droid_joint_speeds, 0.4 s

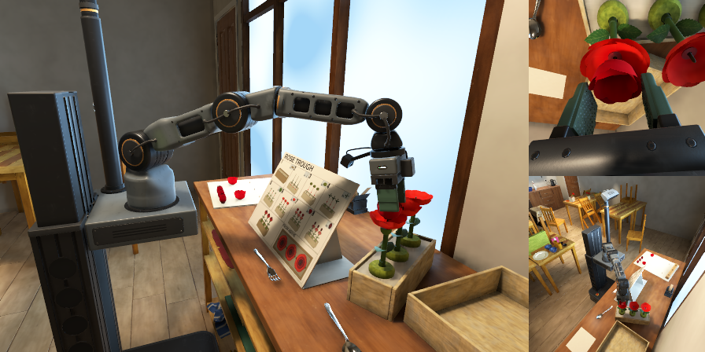R joints 40 62 34 -3 73 15, 564 -440 256, 12 -17 -98, 81 58 0, 52. Torso joints 577. Base. Camera 91 -939 500, 32 90 -28, 94 -33 0

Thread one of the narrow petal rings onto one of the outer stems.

[0.00, -0.01, 0.10, 0.00, -0.08, 0.01, 0.55, 0.000, 0.000, 0.000, 0.000]
